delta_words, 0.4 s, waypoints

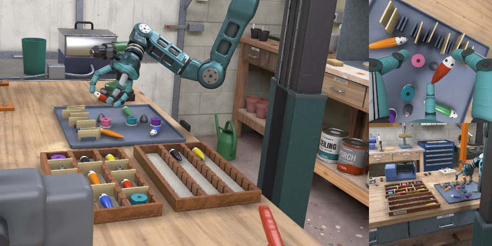R -212 399 1459, -47 84 -27, -33 12 94, 84, tips 0 -49 152, 44 25 153, -44 25 152. Base. Camera 490, 2 30 95, 100 -8 0

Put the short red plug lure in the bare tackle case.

R right 33 up 2 near 45 tipaway 16 ccw 25 tipleft 20 close 15t500500500i497498499m503498500 B500500500
